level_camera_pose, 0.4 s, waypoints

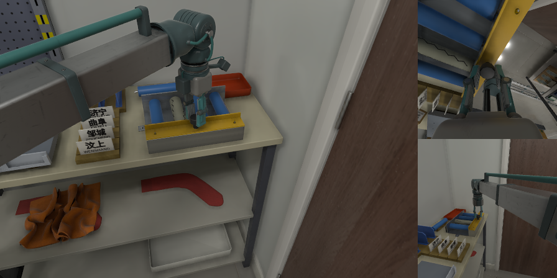R -30 433 600, 0 100 0, 67 0 -74, 30. Base. Camera 522, 1 65 76, 100 -1 0
R493608400500600500567500426030 B500500500

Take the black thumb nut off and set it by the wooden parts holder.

R492608400500600501599500510020
